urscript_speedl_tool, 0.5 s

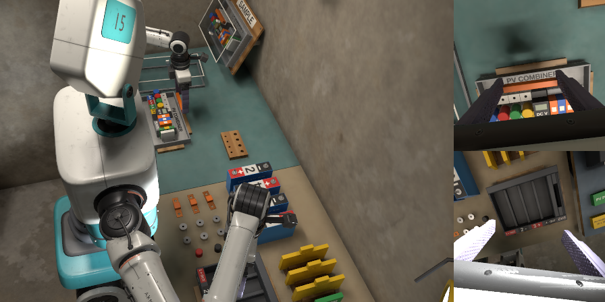R 84 920 464, 0 100 0, -13 0 -99, 128. L -110 1093 1223, 1 100 -1, 29 -1 -96, 99. Base. Camera 1187, 4 75 66, 100 -6 0

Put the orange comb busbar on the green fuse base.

speedl(in_tool([0.000, 0.000, 0.000, 0.00, 0.00, 0.00]), a=5) # right
rq_move(0) # right
speedl(in_tool([-0.077, -0.106, 0.020, 0.02, 0.00, -0.01]), a=5) # left
rq_move(78) # left
set_base([0.000, 0.000, 0.000])
